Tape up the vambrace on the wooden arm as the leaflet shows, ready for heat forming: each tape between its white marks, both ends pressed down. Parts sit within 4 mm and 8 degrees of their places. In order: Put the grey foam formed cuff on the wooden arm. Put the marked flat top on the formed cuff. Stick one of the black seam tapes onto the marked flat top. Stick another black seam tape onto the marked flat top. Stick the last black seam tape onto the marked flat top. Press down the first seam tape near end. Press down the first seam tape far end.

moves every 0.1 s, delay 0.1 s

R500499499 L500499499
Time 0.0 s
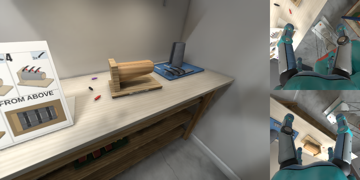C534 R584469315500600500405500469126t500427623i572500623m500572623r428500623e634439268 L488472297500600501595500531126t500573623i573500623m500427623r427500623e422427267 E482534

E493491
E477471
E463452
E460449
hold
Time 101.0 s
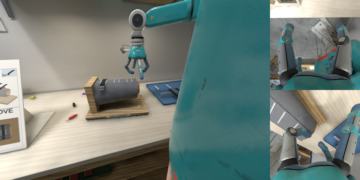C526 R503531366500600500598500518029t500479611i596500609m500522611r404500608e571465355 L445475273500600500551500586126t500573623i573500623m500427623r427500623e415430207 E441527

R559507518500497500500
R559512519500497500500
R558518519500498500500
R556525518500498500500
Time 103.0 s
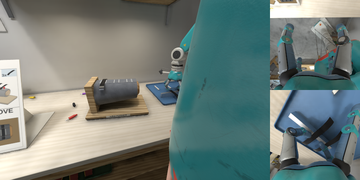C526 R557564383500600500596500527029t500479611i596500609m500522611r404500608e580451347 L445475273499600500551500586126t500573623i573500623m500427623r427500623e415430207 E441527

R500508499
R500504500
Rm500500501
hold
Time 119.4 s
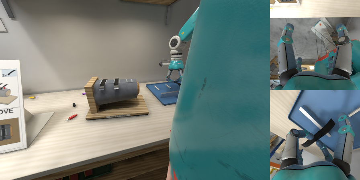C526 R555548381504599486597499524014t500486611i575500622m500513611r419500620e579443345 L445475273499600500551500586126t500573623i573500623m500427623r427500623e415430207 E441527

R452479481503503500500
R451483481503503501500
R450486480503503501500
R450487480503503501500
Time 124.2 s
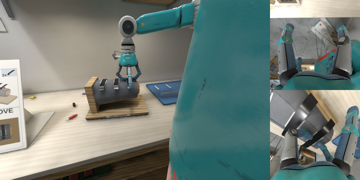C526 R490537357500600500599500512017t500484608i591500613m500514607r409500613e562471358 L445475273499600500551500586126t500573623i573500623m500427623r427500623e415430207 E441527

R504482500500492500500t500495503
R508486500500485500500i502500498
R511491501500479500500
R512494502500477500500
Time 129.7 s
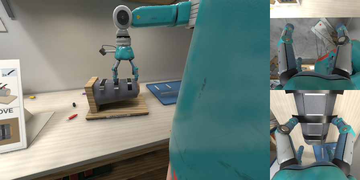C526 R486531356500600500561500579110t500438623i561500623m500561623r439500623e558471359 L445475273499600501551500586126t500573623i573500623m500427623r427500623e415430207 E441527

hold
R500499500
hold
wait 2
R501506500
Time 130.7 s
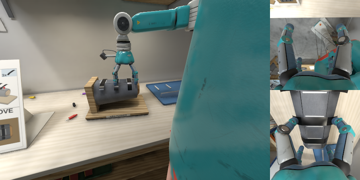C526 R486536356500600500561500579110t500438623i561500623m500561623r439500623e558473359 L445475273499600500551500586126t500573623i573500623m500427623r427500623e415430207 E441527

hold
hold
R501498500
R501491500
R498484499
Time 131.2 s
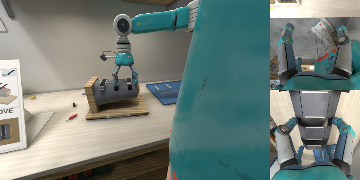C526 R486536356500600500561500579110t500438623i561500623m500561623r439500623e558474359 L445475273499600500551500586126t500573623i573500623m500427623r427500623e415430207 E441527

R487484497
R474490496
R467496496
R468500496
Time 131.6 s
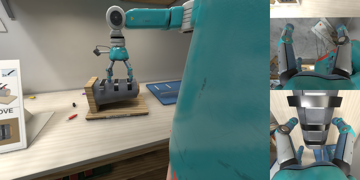C526 R478531355500600500561500579110t500438623i561500623m500561623r439500623e553475360 L445475273499600501551500586126t500573623i573500623m500427623r427500623e415430207 E441527

R480505497
R493510498
R500511499
R501508500
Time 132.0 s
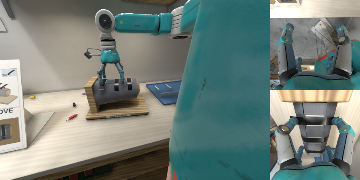C526 R471535354500600500561500579110t500438623i561500623m500561623r439500623e543480360 L445475273499600501551500586126t500573623i573500623m500427623r427500623e415430207 E441527

R500504500
hold
R501499499
R501498499
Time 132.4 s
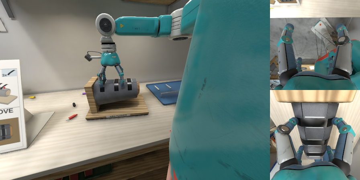C526 R471536354500600500561500579110t500438623i562500623m500561623r439500623e543481360 L445475273499600501551500586126t500573623i573500623m500427623r427500623e415430207 E441527

R501492500
R501485500
R501478500
R501475499
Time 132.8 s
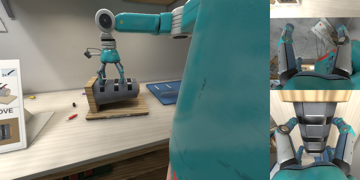C526 R471532354500600500561500579110t500438623i562500623m500561623r439500623e544480360 L445475273499600500551500586126t500573623i573500623m500427623r427500623e415430207 E441527

R501478499
R500484500
R500491500
hold
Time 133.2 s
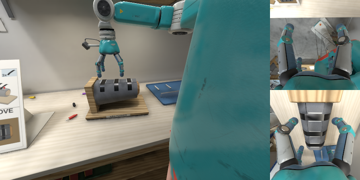C526 R471525354500600500561500579110t500438623i562500623m500561623r439500623e543476360 L445475273499600500551500586126t500573623i573500623m500427623r427500623e415430207 E441527

R501498499
hold
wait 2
R503492492t500492500i508500500m500508500r492500500
R506484482t500489500i511500500m500512500r489500500
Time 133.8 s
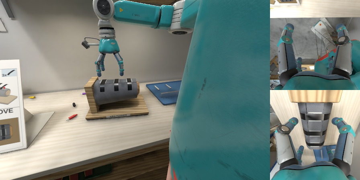C526 R471524354500600500561500579110t500438623i562500623m500561623r439500623e543476361 L445475273499600500551500586126t500573623i573500623m500427623r427500623e415430207 E441527

R508475472m500510500
R510470465e500484501 Le500500500
R511467462
R512469463
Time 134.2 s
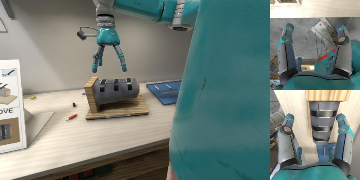C526 R474515344499600500561500579126t500427623i573500623m500573623r428500623e544472361 L445475273499600500551500586126t500573623i573500623m500427623r427500623e415430207 E441527

R509475471
R506483480
R503491490
hold
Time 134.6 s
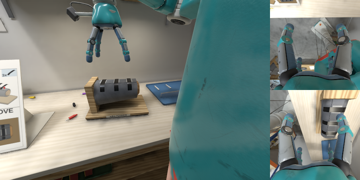C526 R477505331499600500561500579126t500427623i573500623m500573623r428500623e542467361 L445475273499600500551500586126t500573623i573500623m500427623r427500623e415430207 E441527

R501498499
hold
hold
hold
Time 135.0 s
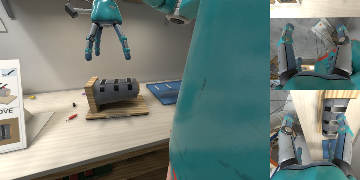C526 R478504330500600500561501579126t500427623i573500623m500573623r428500623e541467361 L445475273499600500551500586126t500573623i573500623m500427623r427500623e415430207 E441527

hold
hold
hold
hold
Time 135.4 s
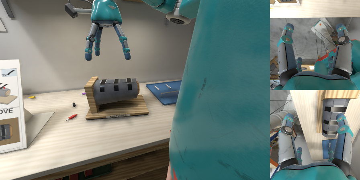C526 R478504330500600500561501579126t500427623i573500623m500573623r428500623e541467361 L445475273499600500551500586126t500573623i573500623m500427623r427500623e415430207 E441527

done
